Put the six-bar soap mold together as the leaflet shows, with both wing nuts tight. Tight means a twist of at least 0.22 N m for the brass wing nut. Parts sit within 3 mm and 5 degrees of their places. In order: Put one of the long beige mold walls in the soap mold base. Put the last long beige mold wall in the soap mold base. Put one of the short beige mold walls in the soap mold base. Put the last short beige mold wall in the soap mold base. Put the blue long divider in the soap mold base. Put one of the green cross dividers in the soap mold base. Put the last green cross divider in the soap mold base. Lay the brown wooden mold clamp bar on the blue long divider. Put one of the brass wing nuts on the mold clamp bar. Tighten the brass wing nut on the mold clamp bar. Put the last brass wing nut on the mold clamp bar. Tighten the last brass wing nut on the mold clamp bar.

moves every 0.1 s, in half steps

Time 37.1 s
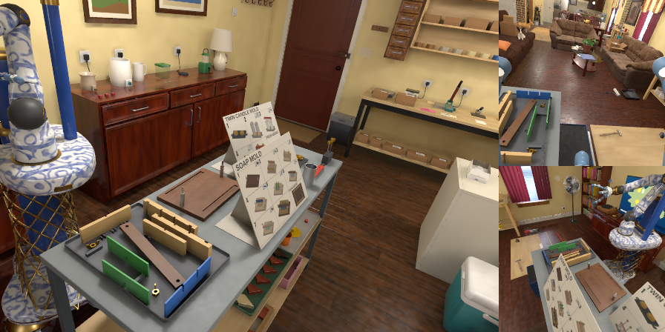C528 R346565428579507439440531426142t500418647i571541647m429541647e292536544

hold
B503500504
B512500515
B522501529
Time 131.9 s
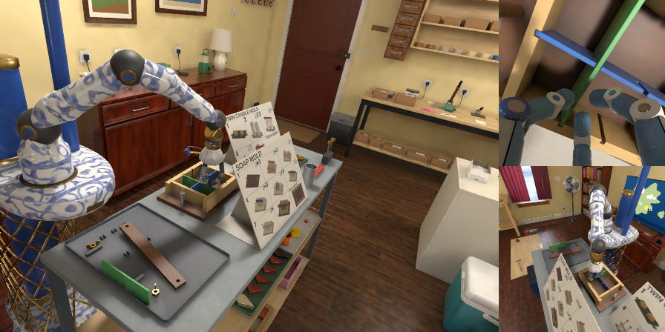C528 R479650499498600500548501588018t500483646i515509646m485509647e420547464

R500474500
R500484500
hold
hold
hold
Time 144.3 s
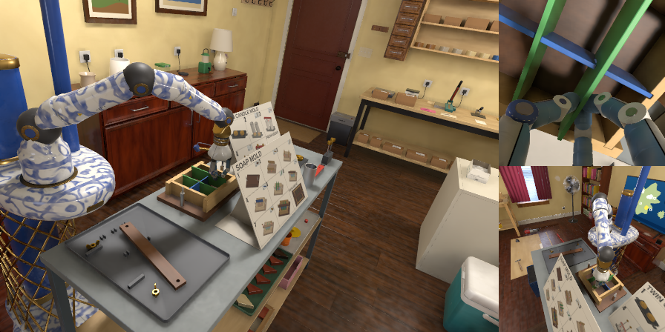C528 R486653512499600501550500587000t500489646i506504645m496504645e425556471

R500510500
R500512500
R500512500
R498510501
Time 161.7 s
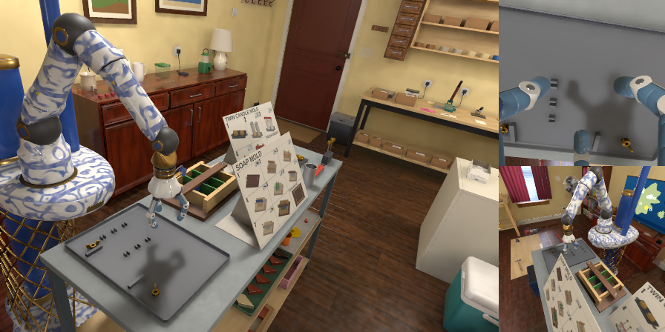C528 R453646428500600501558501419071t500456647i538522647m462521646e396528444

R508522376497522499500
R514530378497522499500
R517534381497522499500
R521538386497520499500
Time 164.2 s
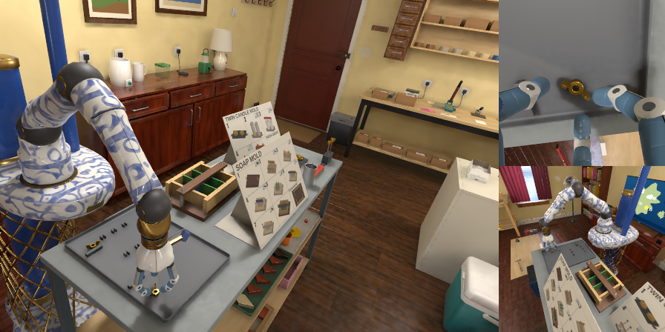C528 R460662382500600501533501406041t500456647i518511647m482511647e409549420

R502510499
R502510499
R500510500
R498510501
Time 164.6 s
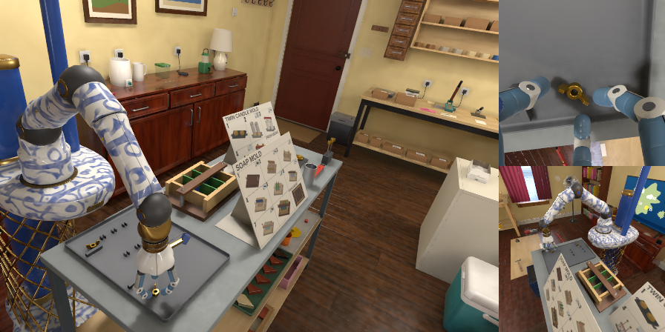C528 R460664382500600501533500406041t500456647i518511647m482511647e409551420

R500512500
R500512500
R500510500
R500510500
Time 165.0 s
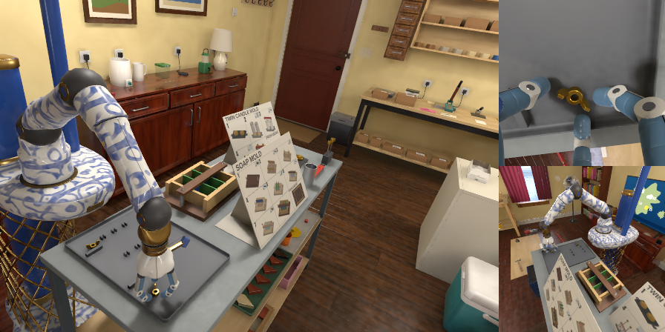C528 R460667382500600501533501406041t500456647i518511647m482511647e410552419

hold
R500502500
hold
hold
Ri491495500m509494500
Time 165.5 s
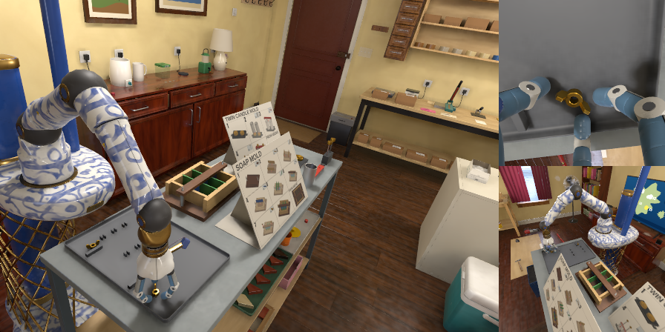C528 R460668382500600501533500406041t500456647i518511647m482511647e410553419

Ri490494499m510494499
Ri490494498m511493498
Ri491494497m509495497
Ri494496498
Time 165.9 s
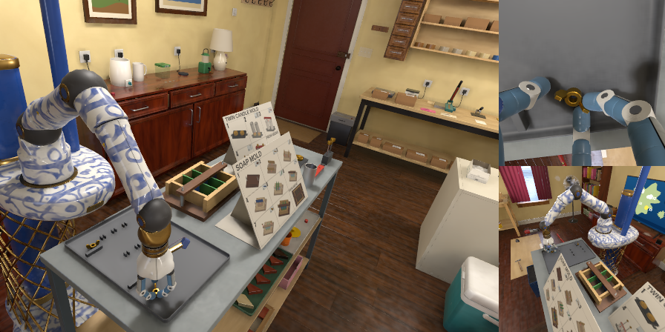C528 R460668382500600501533500406025t500457647i509504646m492504646e410553419

Ri490495496m509495496
Ri486494494m513495493
Ri484495493m516495491
Ri482496491m519496489
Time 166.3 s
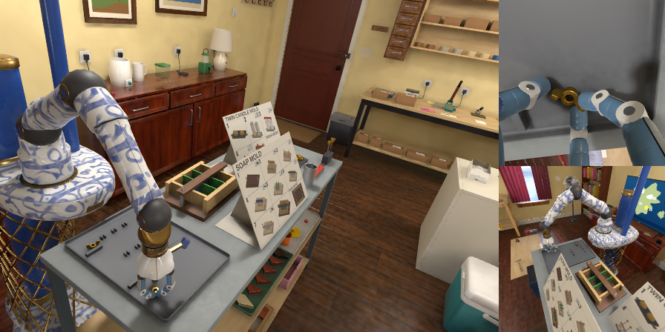C528 R460668382500600501533500406023t500457647i507500646m492501646e410553419

Ri481499489m521499488
Ri481502490m522501488
hold
R500496500
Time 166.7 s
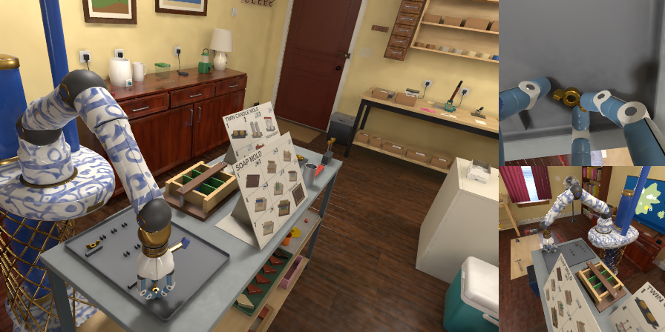C528 R460668382500600501533500406023t500457647i507503646m493503646e410553419

R500480500
R500462504500496500500
R500448532500480500500
R498444565501462502500
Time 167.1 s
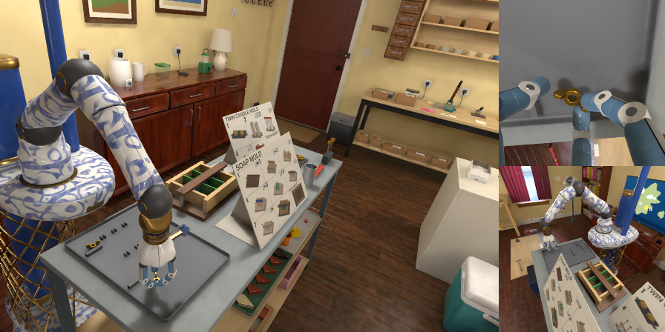C528 R460661385501600501539500408023t500457647i507503647m493503646e408548422

R499452593501444502500
R498466608503434501500
R499474617503430501500
R499474617503430501500
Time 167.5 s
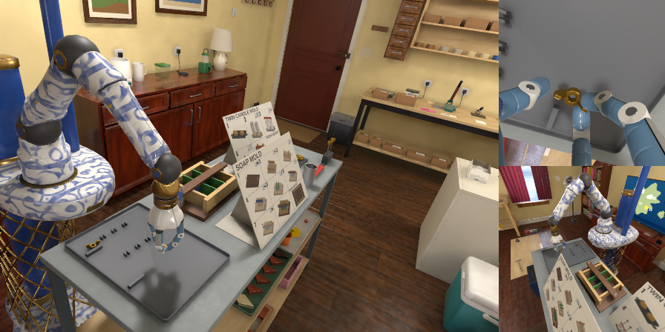C528 R460652410500600501581500441023t500457647i507504647m493503646e403537431

R499474617503430501500
R499474617503430501500
R499474617501430504500
R499474617501430504500
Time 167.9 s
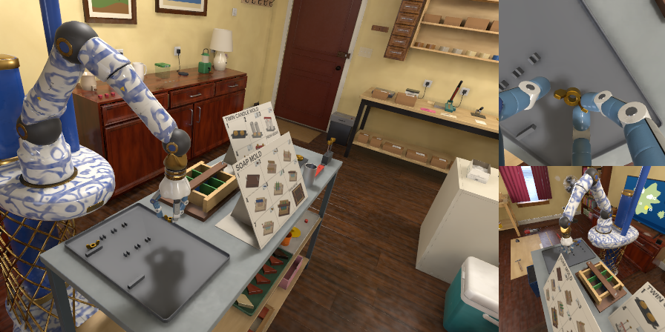C528 R460646436498600501600502491023t500457647i507504647m493503646e399531440

R501474614503430501500
R501474614503430501500e494490522
R499474615503432501500
R501474614503432501500
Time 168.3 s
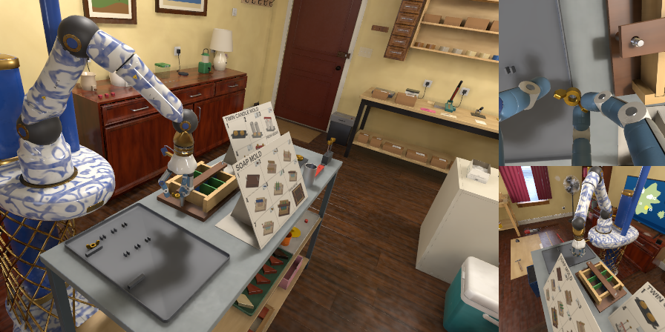C528 R459640462498600500590502543023t500457647i507504647m493503646e398528447

R500474612503432501500
R499478604503438501500
R499496572503456501500
R501512540503476501500
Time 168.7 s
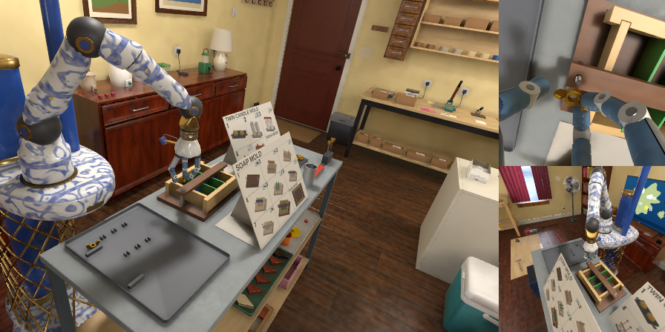C528 R459637480497600500567502574024t500457647i507504647m493503646e400529452

R500512517503490501500
hold
hold
hold
hold
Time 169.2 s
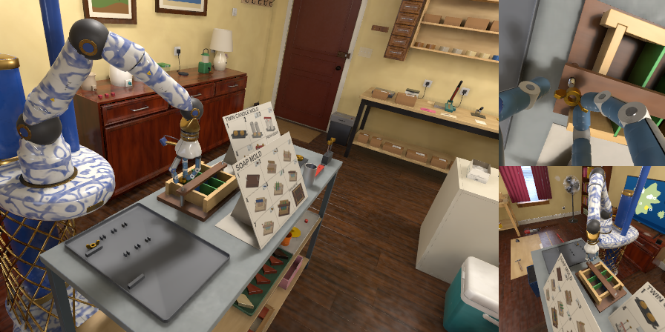C528 R459639482496600501564502577024t500457647i507504647m493503646e401530452

R499504498501500502500
R499508496500500504500
R500510494500500506500
R500510496
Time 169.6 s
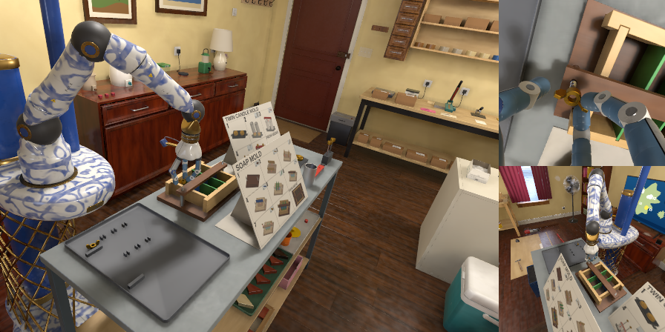C528 R459640481493600501564503577024t500457647i507504647m493503646e403531452

R499510498501500502500
R499510498
R500510500
R500510500
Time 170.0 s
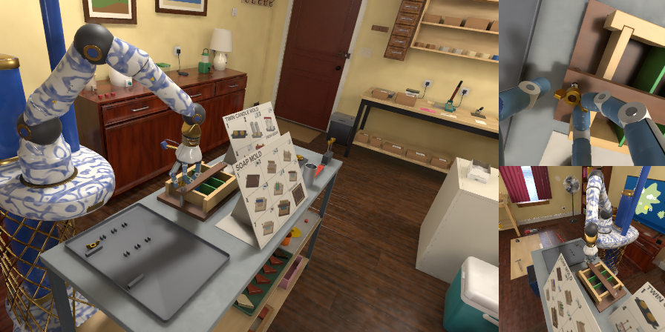C528 R459642481492600501564504577024t500457647i507504647m493503646e405532451

R500510500
R500512500
R500512500
R500510500
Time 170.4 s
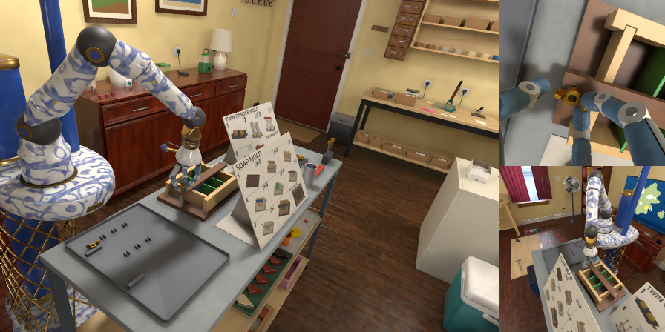C528 R459645481492600502564504577024t500457647i507504647m493503646e406533452

R499510498
R499510498
R500508500
R500498500
